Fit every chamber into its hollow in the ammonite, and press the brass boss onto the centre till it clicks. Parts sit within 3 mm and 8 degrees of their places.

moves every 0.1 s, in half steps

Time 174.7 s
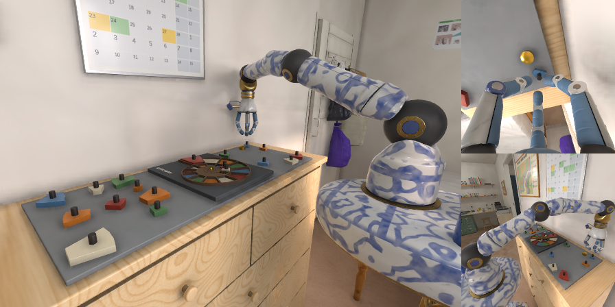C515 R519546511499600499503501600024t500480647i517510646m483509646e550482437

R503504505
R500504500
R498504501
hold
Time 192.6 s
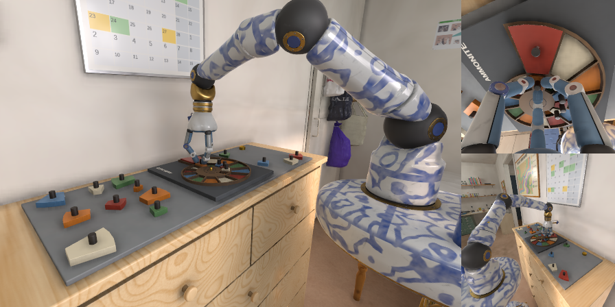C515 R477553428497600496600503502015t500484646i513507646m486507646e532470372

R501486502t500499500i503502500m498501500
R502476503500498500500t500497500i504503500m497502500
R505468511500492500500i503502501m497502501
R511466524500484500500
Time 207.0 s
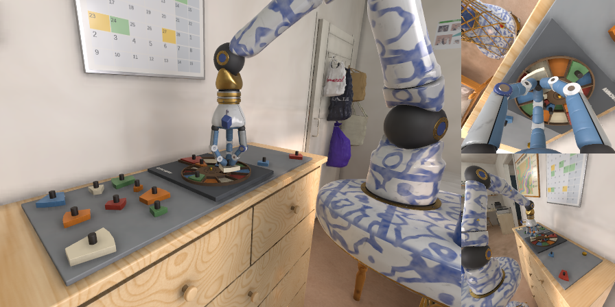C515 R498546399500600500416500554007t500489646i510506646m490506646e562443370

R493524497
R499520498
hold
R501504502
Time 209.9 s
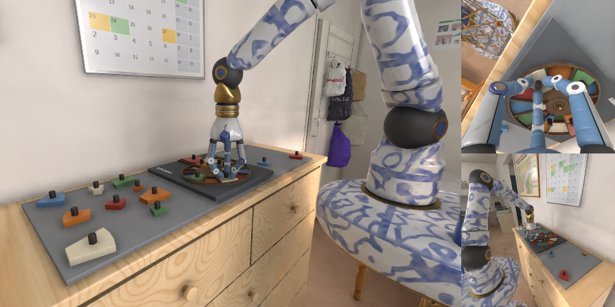C515 R497553398499600501416499554019t500483646i515509646m484509647e559445369

R509468511500498500500
R521466520500496500500
R537474538499492498500
R554486555499488498500
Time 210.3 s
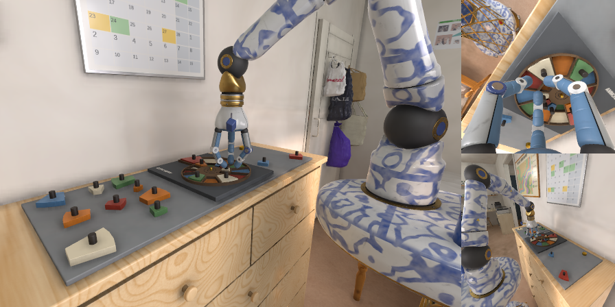C515 R501546402499600501414499552023t500481646i517510646m483510647e565442372

R570494576500484500500
R583498589500480500500
R588500593500480500500e537486533
R588500593501480497500
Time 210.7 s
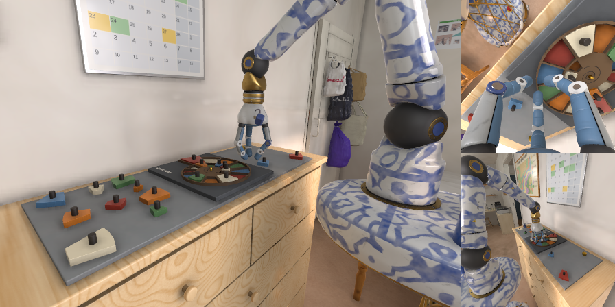C515 R517546420498600501408498540023t500480646i517510646m483510647e573438380

R588500593501480497500
R588500593499480498500
R588500593500480500500
R587500591502480499500
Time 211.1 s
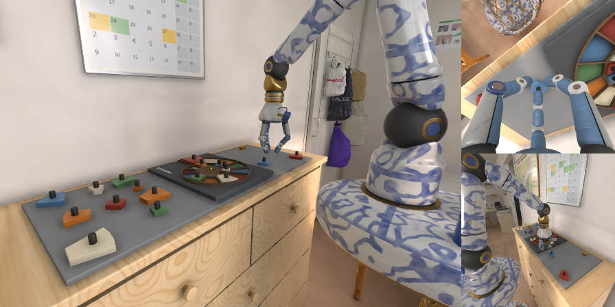C515 R535546439499600500404499526023t500480646i517510646m483510647e578436387

R587498591502480499500
R585498592501480497500
R587500594502480499500e483512540
R584500590502482499500
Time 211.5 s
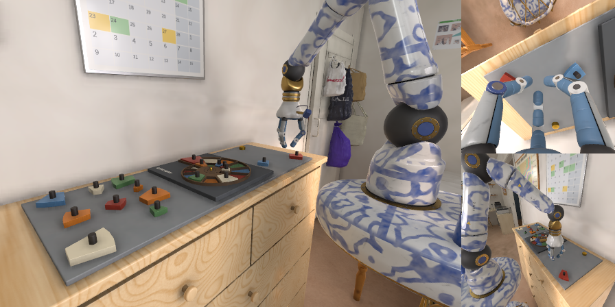C515 R554546458499600500401499512023t500480646i517510646m483510647e577438394

R568500573502484499500
R551500555502488499500
R529504533502492499500
R516506516
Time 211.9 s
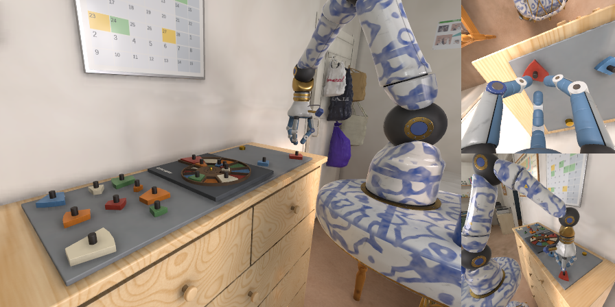C515 R565546470499600500400499503023t500480646i517510646m483510647e575440402

R505506504
R500506500
hold
R498502501
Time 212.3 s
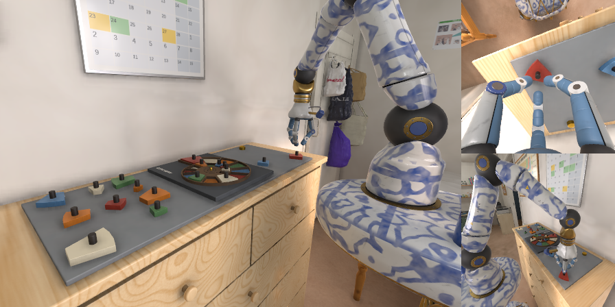C515 R565547471499600501400499503023t500480646i517510646m483510647e575440402

hold
R500500500
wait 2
R500510500
R502522499
R503530501
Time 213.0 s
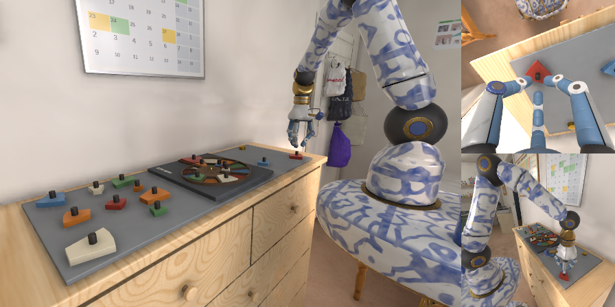C515 R566550471499600501400499503023t500480646i517510646m483510647e574441403

R501532502
R500530500
R500524500t500502500i498499500m503498500
R500514500t500505500i496498500m504497500
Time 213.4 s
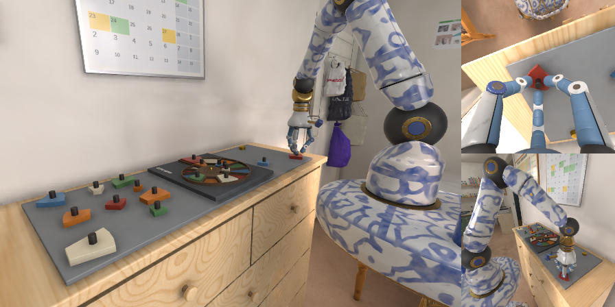C515 R566556471499600501400499503023t500481646i517510646m483510647e572443406

R500508500m505497500
Rt500505500i496498500m505497500
Rt500505500i496498500m505497500
Ri496498500m505497500
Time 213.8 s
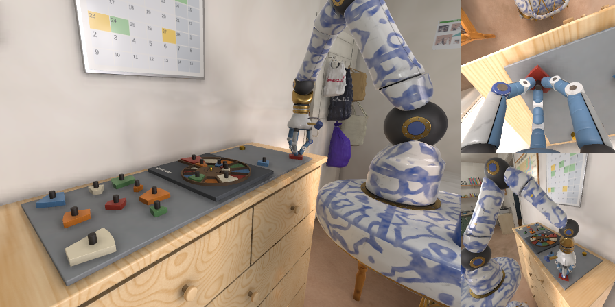C515 R566557471499600501400499503011t500487646i512507647m489506647e571443407

Rt500505500i496497500m505497500
Rt500502499i497498499m504498498
Rt500505497i493496496m508496495
R500500500t500508495i489494493m512493492
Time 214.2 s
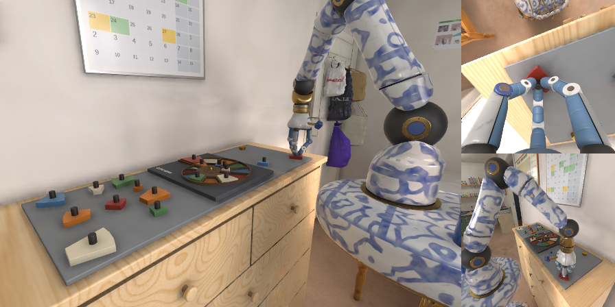C515 R566557471499600501400499503008t500488647i511506647m490505647e571443407

R500492500i489494493
R499480498m511494493
R492464491500502500500i490494494
R482452481500504500500
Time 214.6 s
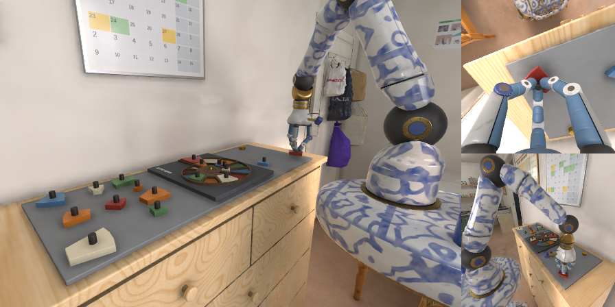C515 R564551470499600501400499504007t500489646i511506646m491505647e573442404

R466450463500506500500
R448456443500510500500e519480446
R428472425499514498500
R417486411497516499500
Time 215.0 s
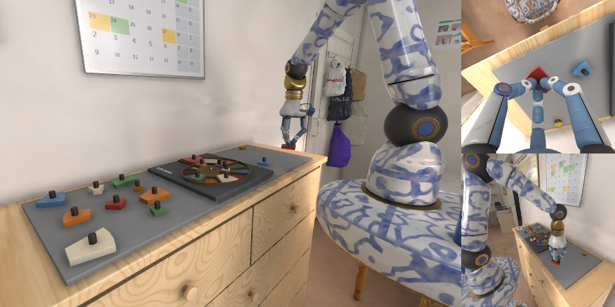C515 R552544457500600501401500512007t500489646i511506646m491505646e577437394

R413494406498518501500
R412498405498518501500
R411500406498518501500
R411500406498518501500
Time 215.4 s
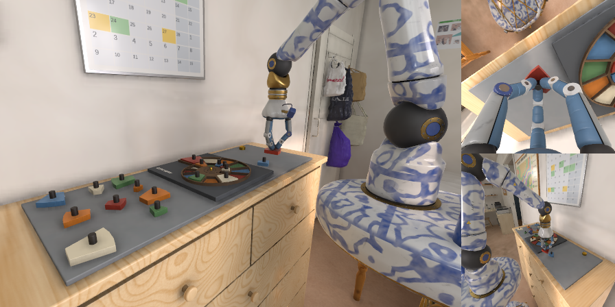C515 R534543437500600501403499524007t500489646i511506646m491505646e579436386

R412500407498518501500
R411500406500518500500
R411500406500516500500e467510464
R412500407498516501500e463514462
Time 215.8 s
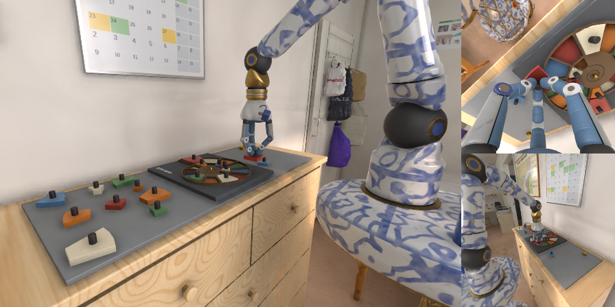C515 R516543417500600501407500536007t500489646i511506646m491505646e574437380

R427504423498514501500e465514468
R445510443498512501500e469514475
R467520464
R483526482499504503500
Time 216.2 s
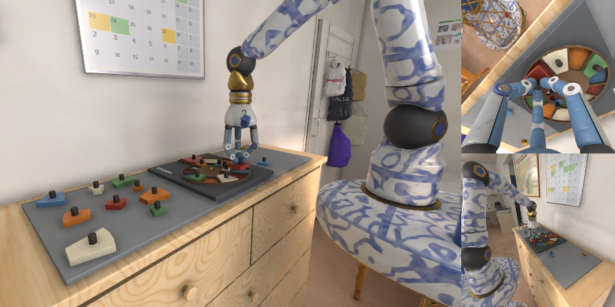C515 R505546406500600500409500542007t500489646i511506646m491505646e567440374

R495524496
R500518500
R500512500
hold
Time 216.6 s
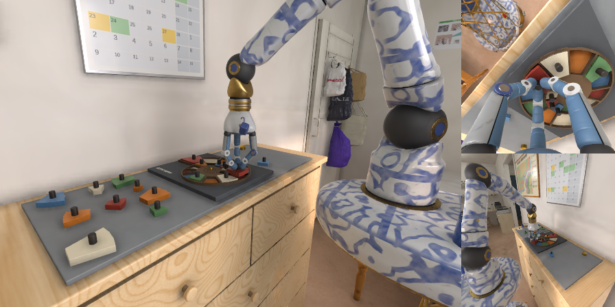C515 R505550406499600500410499543007t500489646i511506646m491505646e565441374

hold
hold
R500502500500498500500
R500506500501492502500
R500510500501492502500
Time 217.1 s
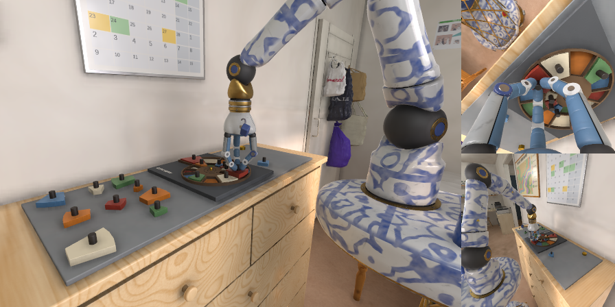C515 R505551406499600501408498540007t500489646i511506646m491505646e565442374

R500510500
R500510500
R500510500
R500508500
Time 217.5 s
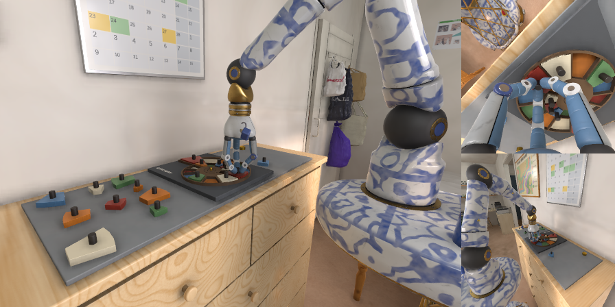C515 R505553406499600501408498539007t500489646i511506646m491505646e564442374

hold
hold
hold
R502502499t500504498i495497497m505497497
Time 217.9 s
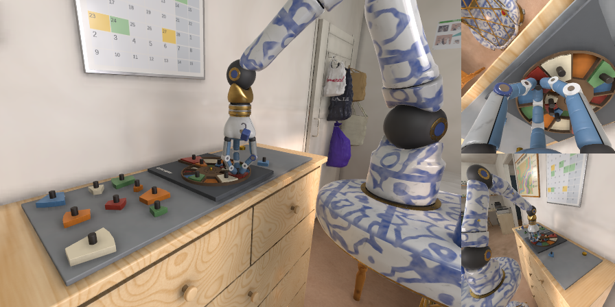C515 R505553406499600501408498539007t500489646i511506646m491505647e563442374

Rt500501500i499500500m501500500
Rt500499500i501500500m499500500
Rt500498500i502500500m499501500
Rt500497500i502501500m498501500
Rt500497500i502501500m498501500
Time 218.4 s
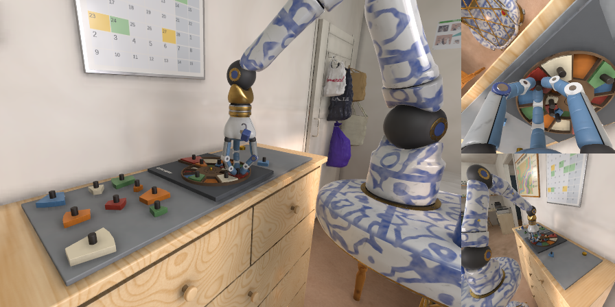C515 R505554406499600501408498539012t500486646i513507647m489506647e563442374

Rt500496500i503502500m496502500
hold
R499498503
R501488502
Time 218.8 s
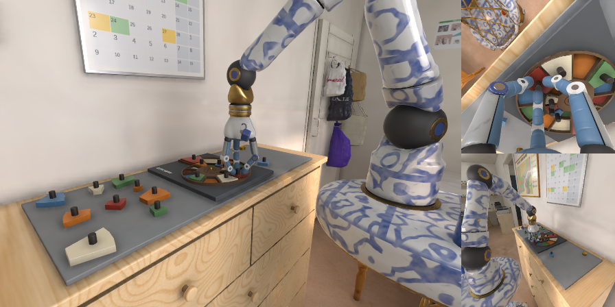C515 R505553406499600501408498540019t500483646i515509647m485508647e563442374

R502476503t500498500i502501500m497502500
R507466510500496500500
R514464524500492500500t500498500
R529476548499488498500
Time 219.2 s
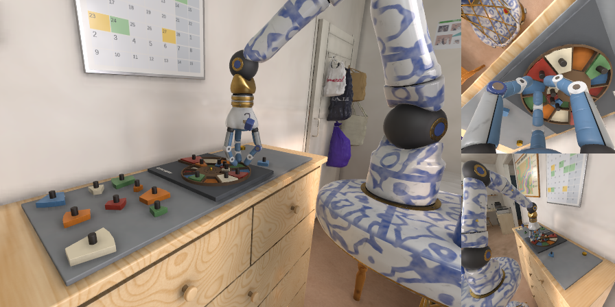C515 R507547410498600501407498536023t500481646i517510647m483510647e567440376

R542488570499482498500
R554496592500478500500
R563498605500474500500
R570498612500470500500e503500537
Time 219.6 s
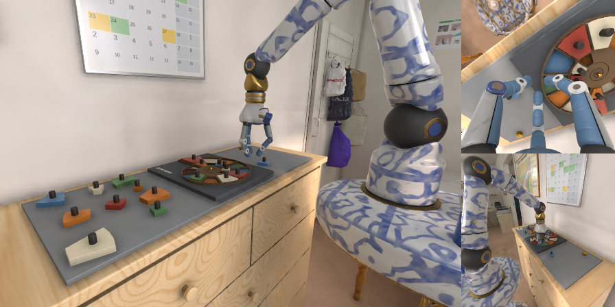C515 R519546429498600500402498520024t500480646i517510647m483510647e571439383

R567500607501470497500
R553500587501476497500
R540500567502482499500
R524502539502490499500
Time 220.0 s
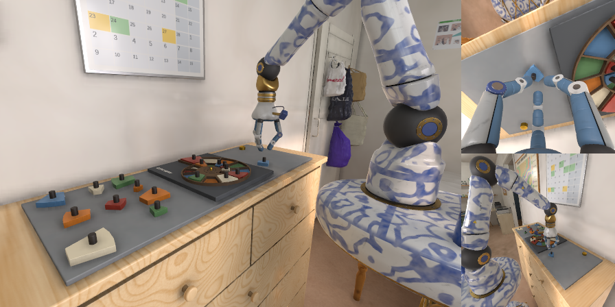C515 R529546446499600500400499504024t500480646i517510647m482510647e570440390

R513504520502496499500
R503506508
R499506503
R500504500
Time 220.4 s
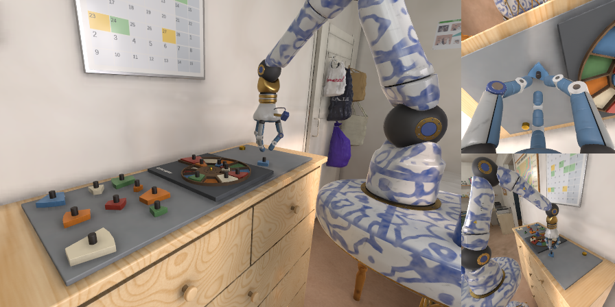C515 R530547448500600500400500503024t500480646i517510647m482510647e569440391

R500502500
hold
hold
R499502498
R499510498
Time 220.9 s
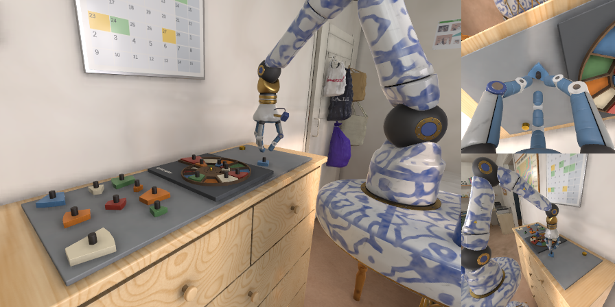C515 R530548447499600500400499503024t500480646i517510647m482510647e569440391

R499522498
R500528500
R500532500
R500528500
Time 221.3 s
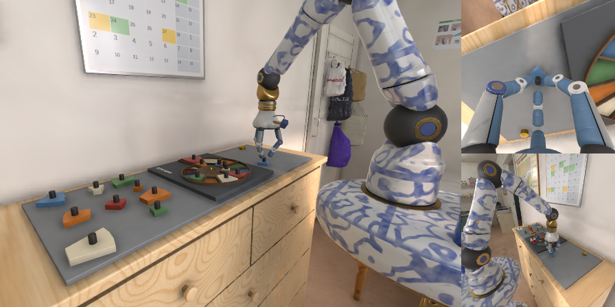C515 R530554447500600500400500503024t500480646i517510647m482510647e566442392

R500524500t500502500i498499500m503499500
R502516499t500504500i496498500m505497500
R500508500t500504500
R500502500t500504500i496497500m505497500
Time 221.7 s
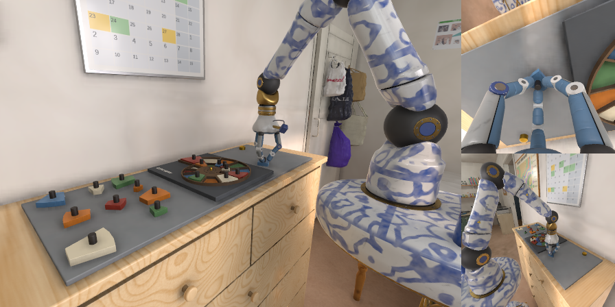C515 R530557447500600500400500503016t500484646i514508647m487508647e564443393

Rt500504500i496497500m505497500
Rt500504500i496497500m505497500
R500500500t500504501i495498500m505497500
Rt500501500i498499499m503499499
Rt500504498i494497497m507496496
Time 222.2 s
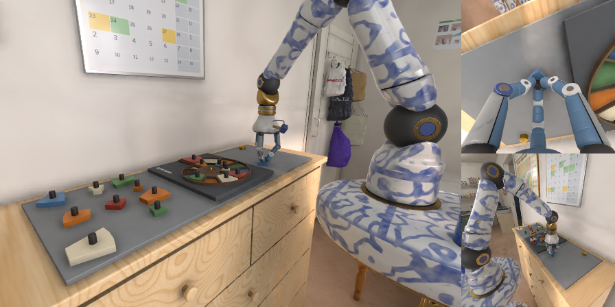C515 R530557447499600500400499503009t500487647i511506647m490506648e564443393

R500500500t500507496i490495494m511494493
R500492500t500509495i488494493m512493492
R500480500i489494493
R494464494500506500500
R485452488500518500500
